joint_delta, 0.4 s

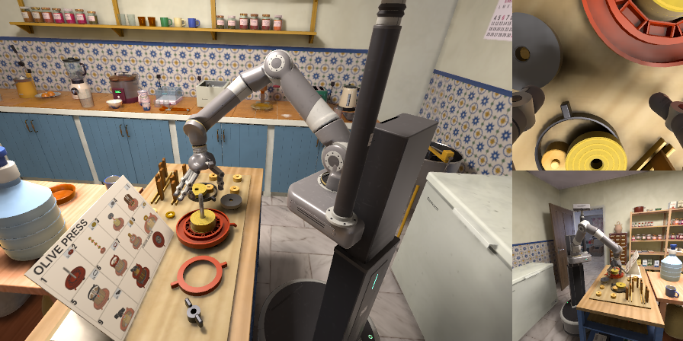R joints -2 47 37 97 -41 65 -53, 506 290 113, -21 2 -98, 13 99 0, 106, tips 0 -66 176, 30 123 158, 0 64 178, -30 123 158. Torso joints 808. Base. Camera -356 738 758, 66 -56 -49, -63 -77 3

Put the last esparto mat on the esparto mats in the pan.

R478550487403376528237499t500501500i500502498m500500500r500500500 B500500500
